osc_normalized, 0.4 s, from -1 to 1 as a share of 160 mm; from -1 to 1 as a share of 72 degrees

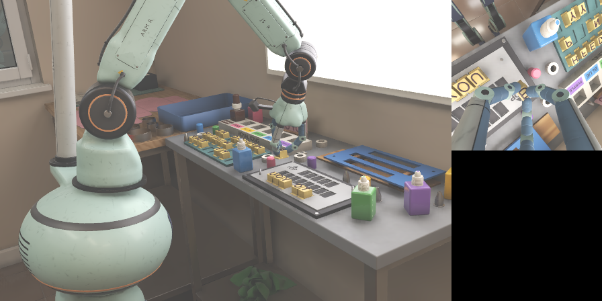R 393 -45 72, -3 37 -93, 88 44 15, 16, tips 0 -20 146, 7 4 142, -17 10 147. Base. Camera -303 -1029 471, 45 84 -31, 86 -50 -9

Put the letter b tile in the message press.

[-0.063, -0.562, 0.000, -0.012, 0.006, -0.001, 0.99, 0.000, 0.000, 0.000, 0.000, 0.000, 0.000, 0.000, 0.000, 0.000, 0.000, 0.000, 0.000]
